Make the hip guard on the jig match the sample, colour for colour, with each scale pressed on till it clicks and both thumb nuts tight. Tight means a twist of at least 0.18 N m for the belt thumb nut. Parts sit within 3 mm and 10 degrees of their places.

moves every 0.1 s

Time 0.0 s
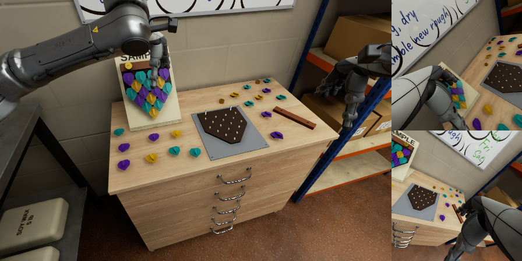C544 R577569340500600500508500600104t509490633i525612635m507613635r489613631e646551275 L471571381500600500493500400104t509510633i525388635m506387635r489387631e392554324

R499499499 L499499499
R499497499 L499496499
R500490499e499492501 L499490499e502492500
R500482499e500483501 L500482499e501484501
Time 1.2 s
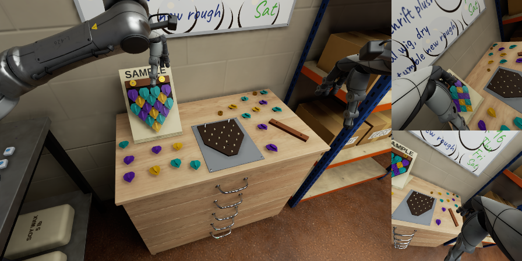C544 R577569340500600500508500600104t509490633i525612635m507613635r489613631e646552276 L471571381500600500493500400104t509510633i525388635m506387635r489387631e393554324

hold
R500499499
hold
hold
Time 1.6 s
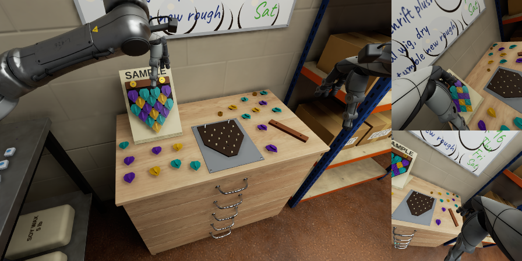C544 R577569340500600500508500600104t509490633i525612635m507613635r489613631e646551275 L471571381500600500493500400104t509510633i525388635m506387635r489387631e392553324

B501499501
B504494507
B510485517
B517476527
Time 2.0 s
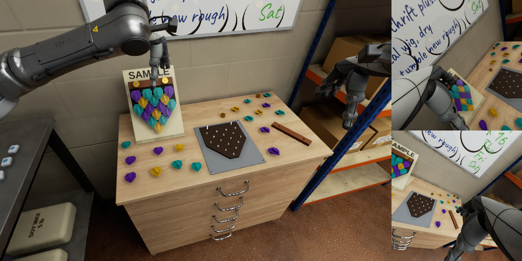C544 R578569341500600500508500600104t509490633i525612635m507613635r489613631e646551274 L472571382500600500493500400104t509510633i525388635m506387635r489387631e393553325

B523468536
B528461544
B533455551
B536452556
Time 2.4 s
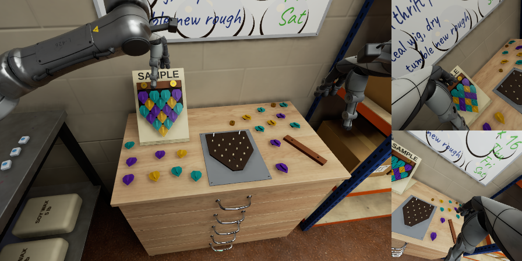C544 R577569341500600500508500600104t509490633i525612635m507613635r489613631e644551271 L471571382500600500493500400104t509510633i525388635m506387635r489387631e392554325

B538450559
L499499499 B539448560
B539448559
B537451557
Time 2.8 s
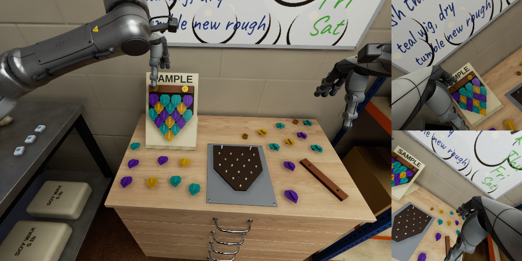C544 R577569340500600500508500600104t509490633i525612635m507613635r489613631e644551271 L471571381500600500493500400104t509510633i525388635m506387635r489387631e391553325

B533455552
B529460546
B524467539
B518474530
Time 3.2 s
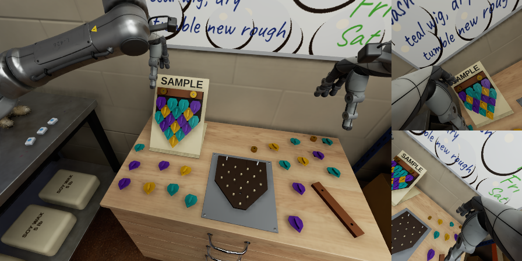C544 R577569340500600500508500600104t509490633i525612635m507613635r489613631e644551272 L471571381500600500493500400104t509510633i525388635m506387635r489387631e391553323

B512483519
B506492508
hold
hold
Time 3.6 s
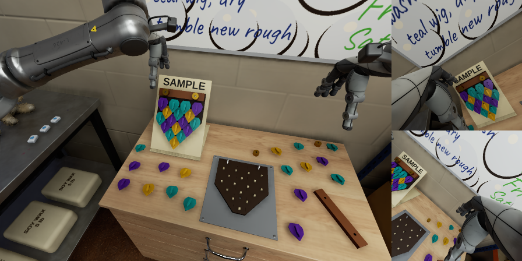C544 R577569340500600500508500600104t509490633i525612635m507613635r489613631e645551275 L471571381500600500493500400104t509510633i525388635m506387635r489387631e392553323

hold
hold
hold
hold
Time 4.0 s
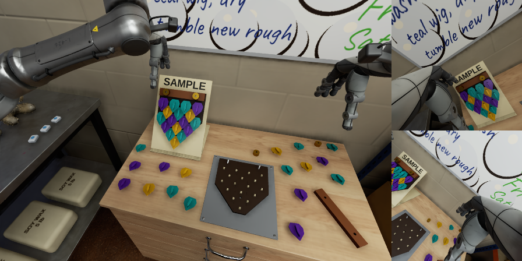C544 R577569340500600500508500600104t509490633i525612635m507613635r489613631e646551275 L471571381500600500493500400104t509510633i525388635m506387635r489387631e392553324

hold
hold
hold
hold
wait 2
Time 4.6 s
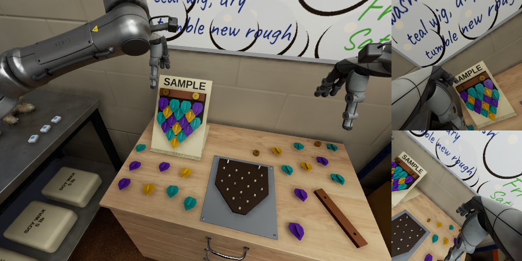C544 R577569340500600500508500600104t509490633i525612635m507613635r489613631e646551275 L471571381500600500493500400104t509510633i525388635m506387635r489387631e392553324

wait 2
Ri498500500m499490500r500496501
Ri495500500m498463491r499475498
Ri493500500m499441467r499439478
Ri494500499m501449450r500437450
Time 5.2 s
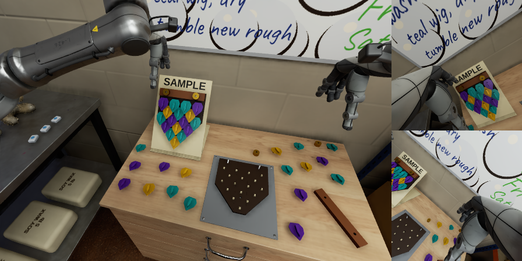C544 R577569340500600500508500600087t509490633i520612635m505574625r487583628e646551275 L472571381500600500493500400104t509510633i525388635m506387635r489387631e392553324

Rm501473460r502460445
Rr502489462
Rm501498493r501501487
Rm501499494r500500495
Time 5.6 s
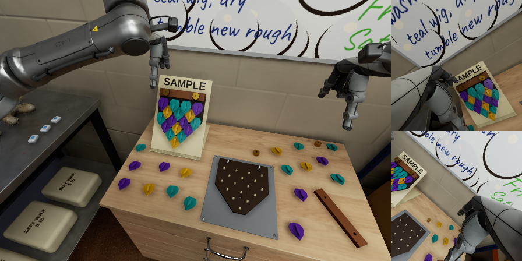C544 R577569340500600500508500600071t509490633i517608636m506547585r489543573e646551275 L472571381500600500493500400104t509510633i525388635m506387635r489387631e392553324

Rr500500498
Rm500500498 Li498500500m499510500r500504501
Li495500500m499537491r499525499
Li493500500m499559467r499561478
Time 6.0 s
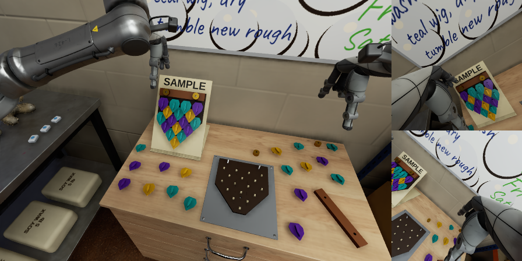C544 R577569340500600500508500600071t509490633i517608636m507547580r489543571e646551275 L472571381500600500493500400099t509510633i523388635m506401634r488394632e392553324

Li494500500m501551450r500564450
Li496500500m501527460r502540444
Lm501507477r502511462
Lm501501491r501501488
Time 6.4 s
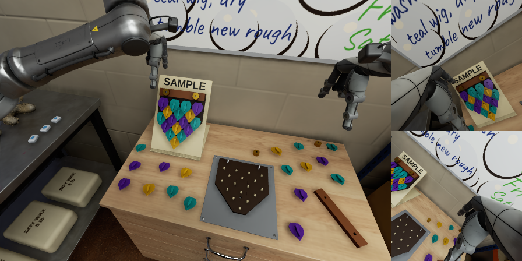C544 R577569340500600500508500600071t509490633i517608636m507547580r489543571e646551275 L472571381500600500493500400074t509510633i517388634m506452585r489457576e392553324

Lm500501495r500500496
R496501500499500502500t500504501i499501500 Lt501496501i500503501
R488505503497502507500t501508501i499497500 Lt501492501i500506501r500499498
R478508507495504515500t502511501i500493500 Lt502490500i500509500
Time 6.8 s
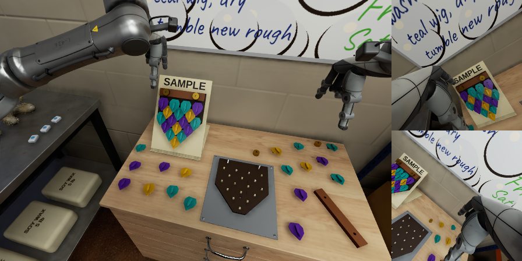C544 R575570341495600498509503600067t509494634i516607636m507547580r489543571e645553277 L471571381500600500493500400067t509506634i516393636m507453580r489457572e392553324

R463511510492506524500t502511500i500490500 Lt502489500i500510500
R453510511489508531500t501509500i500490500 Lt502490500i500509499
R449504509487508535500t502509500i500490500 Lt502490497i500510496
R449497506485508537500t502509500i500490500 Lt502490493i499510492
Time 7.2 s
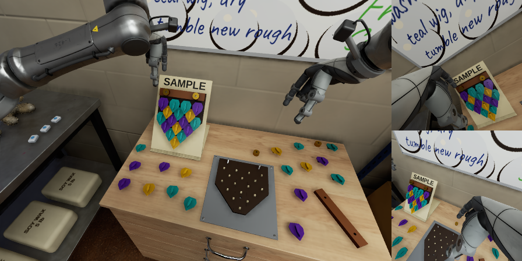C544 R554574345453587484513525596048t511506634i516594636m507547580r489543571e638566286 L472571381500600500493500400047t512493634i517406635m506453580r489457572e392553324

R450487504484508539500t502510500i500491500e477544518 Lt503490490i500510490
R454478503483508540500t502509500i500491500e475546515 Lt502490491i500509492
R460470502482508541500t501503500i500496500e474545511 Lt502490495i501510496
R466464501481507541500t500501500i500497500 Lt502492498i501510499
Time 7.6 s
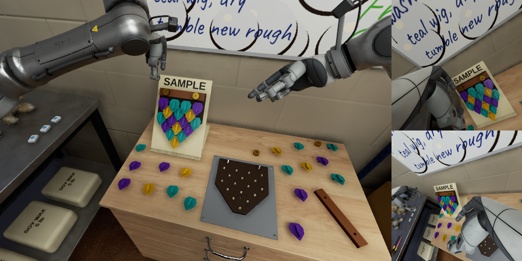C544 R533563346412540475501555584032t513517634i516583636m507547580r489543571e628584293 L472571381500600500493500400027t515480623i517419624m506453580r489457572e392553324

R475458501479506541500t500501500 Li501510499
R483454502478505541500 Lt500497500i501510500
R493452504478504541500t500499500i500498500 Lt501497500i501506500
R502451505478503541500t500502500i500500499 Lt501496500i501505500
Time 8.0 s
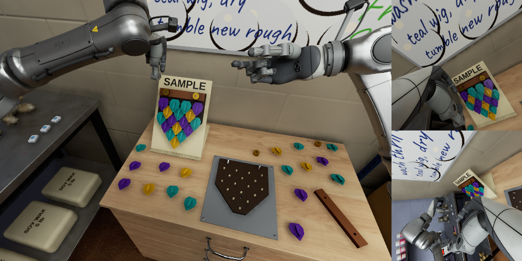C544 R524541347406474480467571562031t513517634i516582636m507547580r489543571e616600295 L472571381500600500493500400016t516474623i518431624m507453580r489457572e392553324

R512452506478502540500 Lt501494500
R520454507479501540500 Lt501495500
R527457508480500540500 Lt501495500
R534463510480499539500e465528499 Lt500499499i500502499
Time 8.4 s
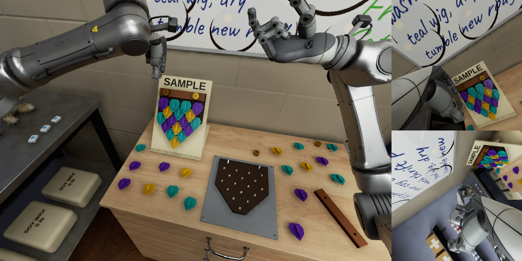C544 R534519352437423499429558540030t513519634i516583635m507547580r489543571e604612295 L472571381500600500493500400009t517468622i519433624m507453580r489457572e392553324

R540469511481498539500 Lt500495499i500506498m500500499r500500498
R544475511482498538500 Lt501498500i500501500m500500501r500500499
R547481511483498537500 Lt500497499i500502499m500499500
R550488510485498537500 Lt500500501i500498501m500499501r500500501
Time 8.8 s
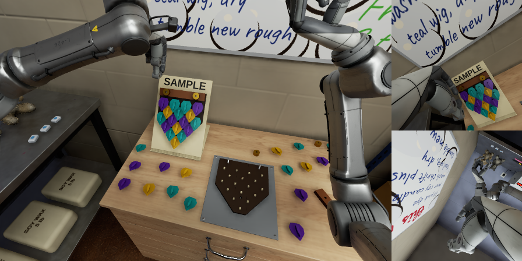C544 R554507360486404524405520525030t513519634i516583635m507547580r489543571e593621293 L472571381500600500493500400004t517465622i519435623m507453580r489457570e393553324

R551495510486498536500
R552501510487498535500 Lt500500501
R552507508488498535500
R550513506489498534500
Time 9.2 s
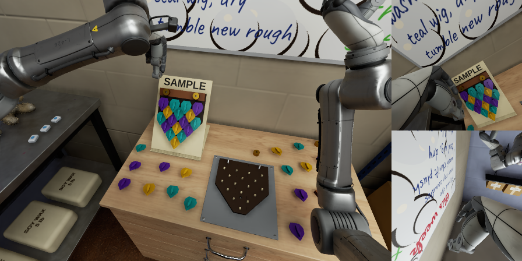C544 R579508366533417545406474521030t513519634i516583635m507547580r489543571e584627290 L472571381500600500493500400005t517465623i519434624m507453580r489457571e393553324

R549518505490499533500
R548523503491500533500
R546527501492501532500
R543531499492501531500
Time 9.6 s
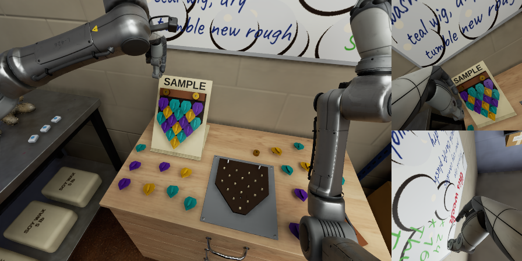C544 R601520370565449556427437526030t513519634i516583635m507547580r489543571e577631287 L472571381500600500493500400005t517465623i519434624m507453580r489457571e393553324

R539535497493501531500
R537539495493502531500
R533541493493503530500e474506497
R530543491494504529500e487506493
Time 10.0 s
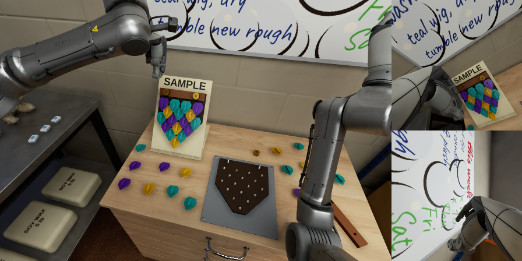C544 R618539369580489559462415536030t513519634i516583635m507547580r489543571e569635284 L472571381500600500493500400005t517465623i519434624m507453580r489457571e393553324

R527545489494505528500e505507487
R525546486494505528500e518508484
R522547484495506527500e523507482
R517548483495506527500e526506481
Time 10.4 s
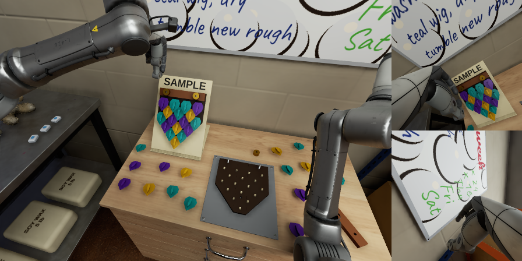C544 R628562364580528553502411545030t513519634i516583635m507547580r489543571e575639276 L472571381500600500493500400005t517465623i519434624m507453580r489457571e392553324

R512548481494507526500e527504480
R508549479494507525500e520503482
R505548477494508525500e507504486
R502547476494508525500e503504489
